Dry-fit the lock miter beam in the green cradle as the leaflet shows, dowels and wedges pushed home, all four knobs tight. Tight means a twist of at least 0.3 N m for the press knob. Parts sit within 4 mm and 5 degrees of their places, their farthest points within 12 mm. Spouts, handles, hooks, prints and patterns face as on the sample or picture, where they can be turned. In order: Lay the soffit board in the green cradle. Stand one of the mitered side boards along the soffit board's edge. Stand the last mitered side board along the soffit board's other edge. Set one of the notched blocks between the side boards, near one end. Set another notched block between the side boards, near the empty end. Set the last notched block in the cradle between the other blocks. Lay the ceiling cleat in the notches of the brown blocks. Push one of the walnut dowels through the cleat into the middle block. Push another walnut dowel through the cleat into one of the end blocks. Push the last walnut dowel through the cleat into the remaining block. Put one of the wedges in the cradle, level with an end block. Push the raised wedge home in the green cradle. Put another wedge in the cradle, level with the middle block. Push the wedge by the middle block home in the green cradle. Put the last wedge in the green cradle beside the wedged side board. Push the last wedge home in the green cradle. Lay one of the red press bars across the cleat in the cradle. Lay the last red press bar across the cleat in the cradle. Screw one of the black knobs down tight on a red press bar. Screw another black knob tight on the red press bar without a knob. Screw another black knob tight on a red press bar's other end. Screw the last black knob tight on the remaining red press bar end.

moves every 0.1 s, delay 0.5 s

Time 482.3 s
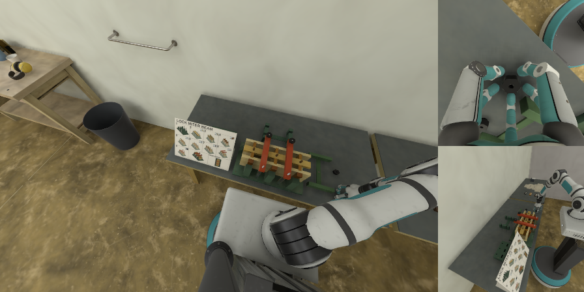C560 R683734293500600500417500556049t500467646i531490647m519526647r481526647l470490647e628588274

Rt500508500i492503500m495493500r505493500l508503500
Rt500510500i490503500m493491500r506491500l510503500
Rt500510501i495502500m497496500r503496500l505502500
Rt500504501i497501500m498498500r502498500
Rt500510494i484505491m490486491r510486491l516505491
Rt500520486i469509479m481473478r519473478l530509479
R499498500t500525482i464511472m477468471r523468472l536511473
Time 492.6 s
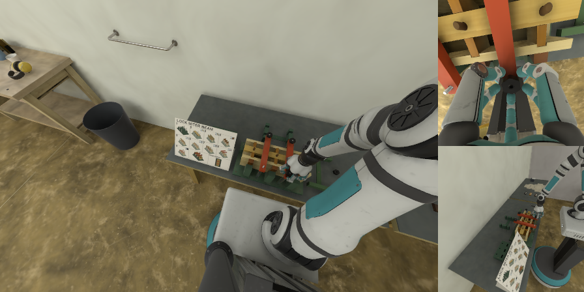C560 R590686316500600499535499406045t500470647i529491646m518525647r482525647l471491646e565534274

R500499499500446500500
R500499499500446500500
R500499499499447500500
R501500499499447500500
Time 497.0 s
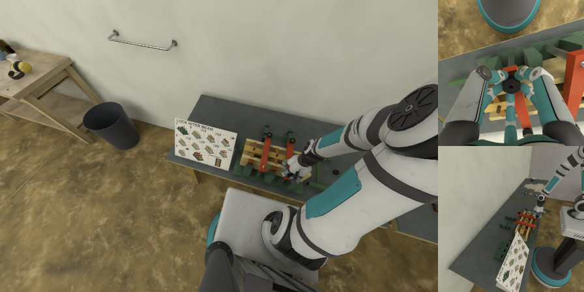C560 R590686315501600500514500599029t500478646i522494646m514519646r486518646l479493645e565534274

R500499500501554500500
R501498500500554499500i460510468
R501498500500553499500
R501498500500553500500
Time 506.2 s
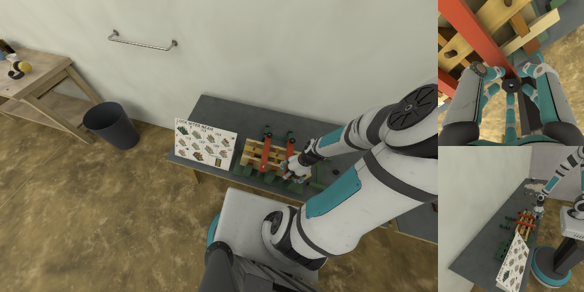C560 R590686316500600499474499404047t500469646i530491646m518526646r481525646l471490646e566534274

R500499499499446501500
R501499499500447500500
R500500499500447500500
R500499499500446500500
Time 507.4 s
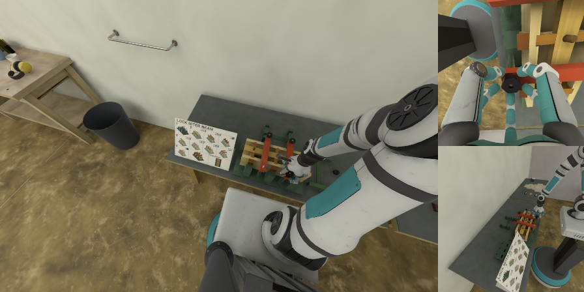C560 R590686315502600499591499542046t500469646i530490646m518525646r481525646l471490646e565534274

R501500499499447500500
R500499499500446500500
R500499499500446500500
R500499499500447500500
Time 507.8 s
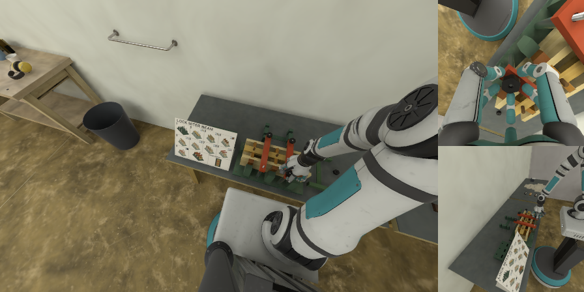C560 R590686316501600500534500594046t500469646i530490646m518525646r481525646l471490646e565534274

R501500499500447500500
R501500499500446500500
R500499499499446500500
R500499499499446500500
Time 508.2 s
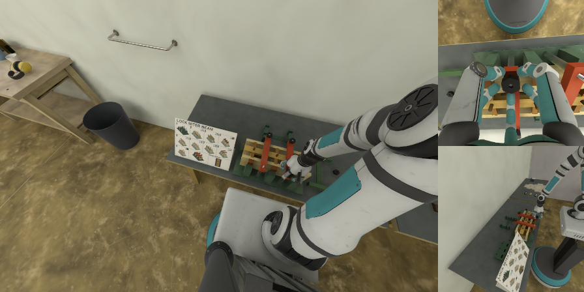C560 R590686315501600500457500590046t500469646i530490646m518525646r481525646l471490646e565534274

R500499499500446500500
R501500499500447501500
R501499499500447500500t500503500i497501500m498497500r502498500l503501500
R501499499500447500500t500507500i493502500m496494500r504495500l506502500
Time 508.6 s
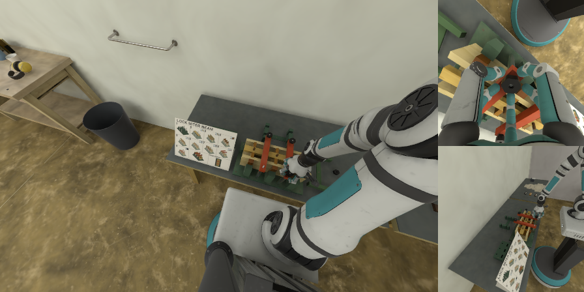C560 R590686315501600500403501524046t500469646i530490646m518525646r481525646l471490646e566534274

R500499499500460500500t500510500i490503500m494492500r506492500l509503500
R500500499500481500500t500504500i497501500m499498500r502497500l503501500
Rt500507496i489504494m493490494r507490494l511504494
Rt500518488i475508483m484477482r516479483l525509483
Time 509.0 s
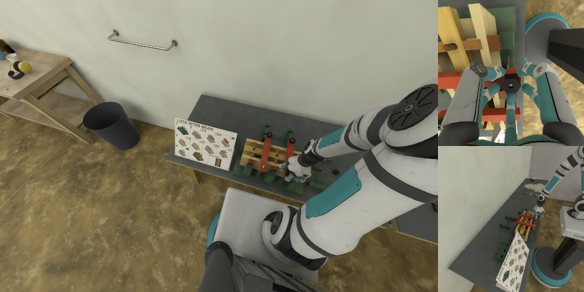C560 R590686315500600500415500448044t500471646i529491646m517524646r482524646l472490646e566534274

Rt500525484i467511476m479471475r521473476l532511476
Rt500519489i474508483m483477482r517479484l525509484
R500498499i475508484
R500497499
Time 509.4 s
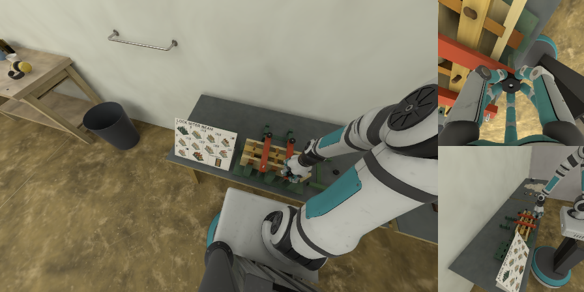C560 R590687315500600500431500427032t500476646i523493646m514520646r485519646l478492645e566534274

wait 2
R500498498500522500500
R500498498500544500500
R500498499500553500500t500520488i473508482m482476481r518478482l527508483
R500498499501553500500t500524485i468510477m479472476r520474477l532509478
R500498499501553500500t500526483i465511473m477470472r522471474l535510474
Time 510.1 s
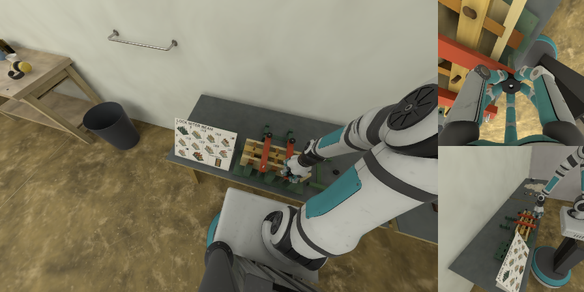C560 R590687315500600500431500427030t500477645i522493645m514519645r486518645l479493644e566534274

R500498499500554500500
R500497499500554500500
R500497499501554500500m476471472l535509474
R500497499501554499500
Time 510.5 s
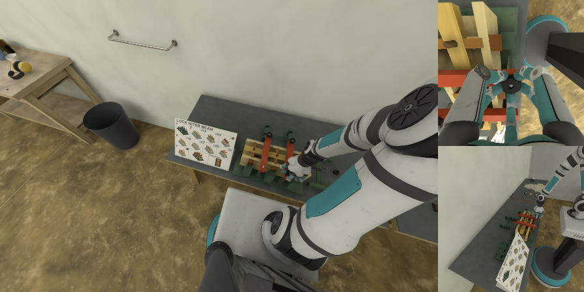C560 R590687315500600500401500489030t500477645i521492645m514518645r487519645l479493644e566534274

R500497499500553500500
R500497499500553500500
R500497499501554500500
R500497499501554499500i466513474l535508474
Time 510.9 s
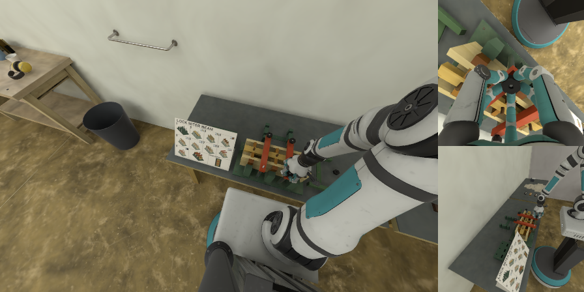C560 R590687315501600500429500570030t500477645i521492645m514518645r487519645l479494644e566534274

R500497499500554500500
R500497499500553500500
R500497499501553500500
R500497499501554499500
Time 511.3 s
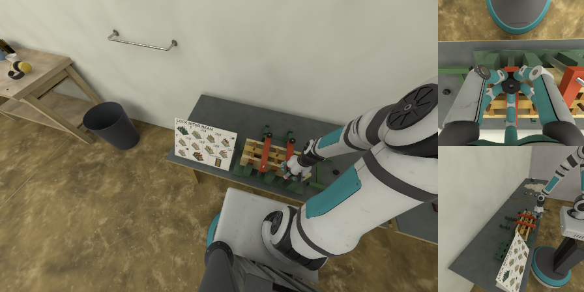C560 R590687315501600500500500600030t500477645i521492645m514518645r487519645l478493644e566534274

R500497499500554499500
R500497499500554500500
R501497499501554500500
R500497499501553499500t500526483i465509474r524473474l534511474
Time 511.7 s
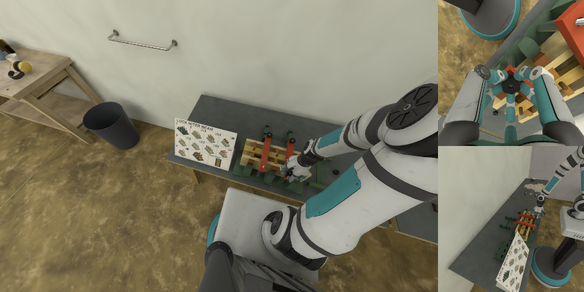C560 R590687315501600499571500571030t500477645i521493645m513518645r486518645l479492644e566534274

R500497499500553499500
R500497498500554500500
R500497498501554500500
R500497498501554500500t500523486i469507479m481473477r521476478l530510479
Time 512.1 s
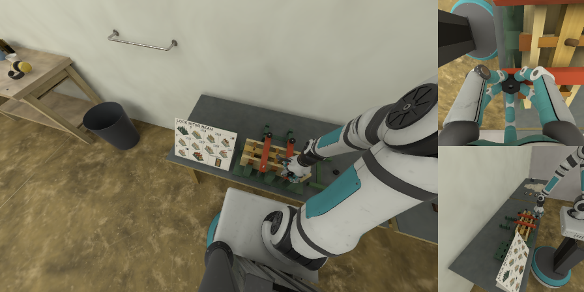C560 R590687315501600499600500509030t500477645i522495645m512519645r485517645l479491644e566534274

R500497498500553500500t500510495i486503493m491487492r510489493l514505493
R500497499500553500500t500499500i500501500m499500500r500500501l500500501
R500497499500554500500i500501500m500501500r499500500l500499500
R500498498500554499500i500501499r499500499l500499499
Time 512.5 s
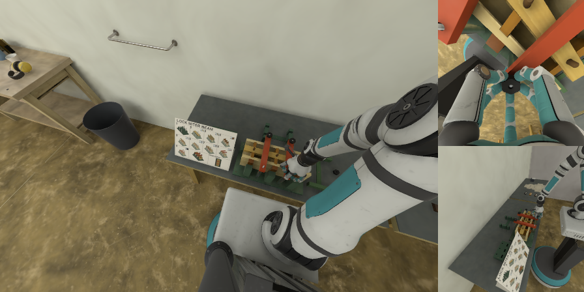C560 R590687315500600499577499436030t500477645i522494645m512519645r485517645l479492644e566534274

R500498499500540499500t500500499i500501499m499501499l500499499
R500498499500519500500t500499499i501501499m499502499r498501499l499498499
Rt500498499i501501499m500502499
Rt500498500i501502499
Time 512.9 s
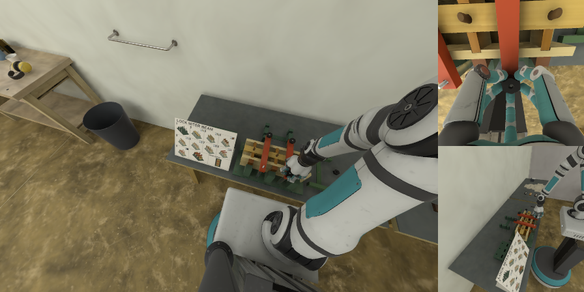C560 R590687315500600499508500400034t500475645i523493646m515520646r485519646l477492646e566534274

Rt500499500
R500500499500486500500t500501500i500501500
R500500499500464500500t500501500
R500500499500449500500i500499500
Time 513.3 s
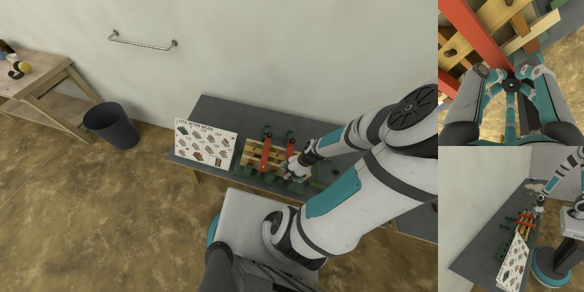C560 R590686315500600499472499404036t500474644i525493645m514522645r483520645l476491645e566534274

R500499499500445500500
R500499499500445500500t500499500i501499500l499500500
R501499499500445501500t500499501m501501501r500501501
R501499499499445501500t500498501i502499501m502501501r500502501l498500501
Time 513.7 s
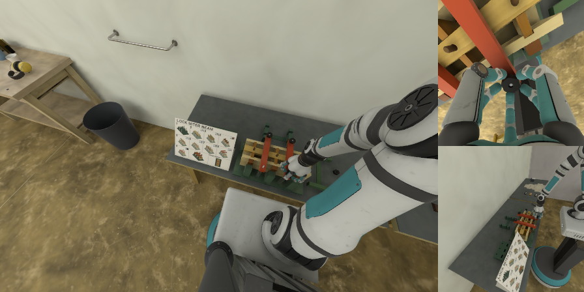C560 R590686315500600499496499400037t500474644i525494645m515523645r482520645l475490645e566534274

R501500499499445500500t500497501i502498501m502502501r500503501l497500501
R500500499500445500500t500497501i502498501m502501501r500503501
R500499499500445501500i502498501m502501501l497500501
R500499499500445500500t500498501
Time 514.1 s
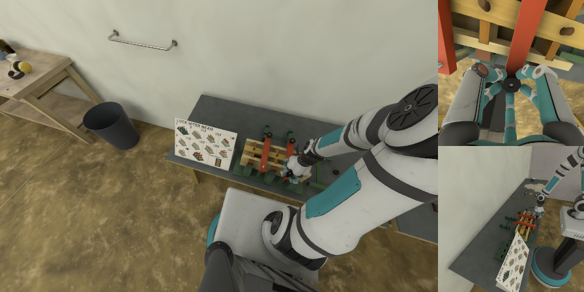C560 R590686315500600499577499436038t500473645i526493645m515523645r482521645l475490645e566534274

R500499499500446500500
R500499499500447500500m501501500
R501499499500448500500
R501500499499448500500t500503500i498501500m498498500r501498500l502501500
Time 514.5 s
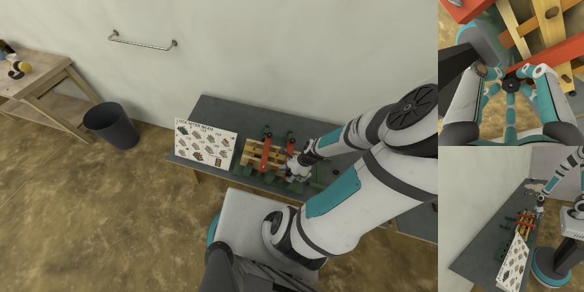C560 R590686315501600499600499501043t500471646i528491646m517524646r483524646l472490646e566534274

R500500499499448500500t500506500i494502500m496494500r503495500l505502500
R500499499500455501500t500509500i491503500m494492500r505493500l509503500
R500499499500475501500t500504499i496501499m498497499r502497499l504502499
Rt500509495i487504493m492488493r509489493l514505493
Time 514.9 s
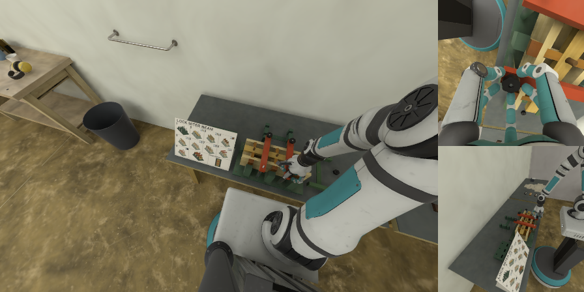C560 R590686315501600500563499578045t500469646i529491646m518525646r482524646l471490646e565534274

Rt500519488i473508482m484476481r518477482l526509482
Rt500528481i463512470m477467469r524469470l537513470
R500498499500508500500t500526483i465512472m478468471r523470472l536513472
R500498499500527499500i465512473m479469472l534514473
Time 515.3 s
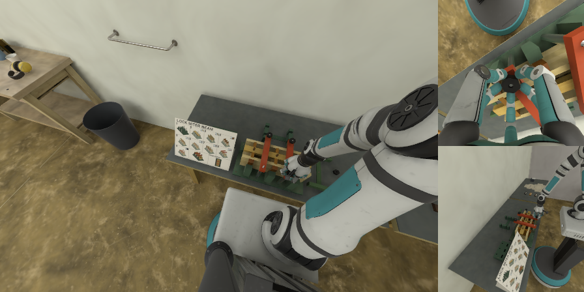C560 R590686315501600500517500599034t500476646i523493647m514521647r484520647l476492647e565534274

R500498499501544499500
R500498499501551500500i466513473r521469473l534512474
R500498499501553500500i466514473m477470472
R500498499500554500500
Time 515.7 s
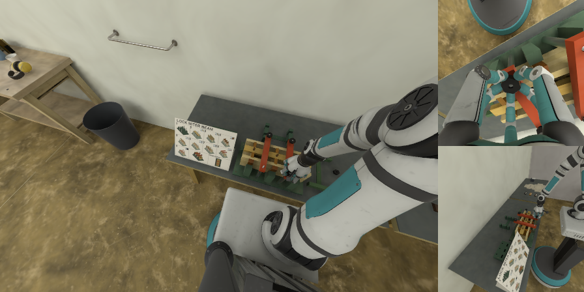C560 R590687315501600499526500597029t500478644i521492645m513519645r487519645l479492645e566534274

R500497500500555500500i467517473m475471472r518467473l534509474
R500497500500556500500m474472472r517467473l534507475
R500498500501556499500i467519473r515466473l535506475
R501497500501556499500
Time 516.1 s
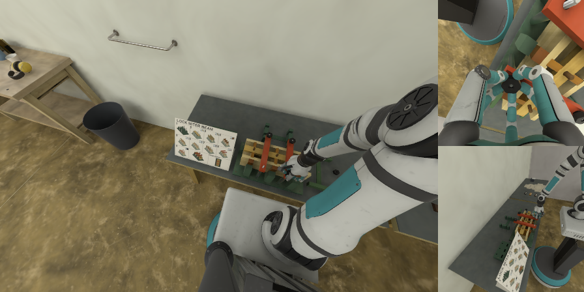C560 R590687315501600499579500562029t500478644i521490645m516517645r489520645l479494644e566534274

R501497500500553500500i468521473m471474472r513465473l535503475
R501497500500540500500i468524472m469475471r511463472l535500475
R500499498500484500500i471527473m467478472r508461472l537494475
Rt501525484i473529474m466481473r505459472l539489474
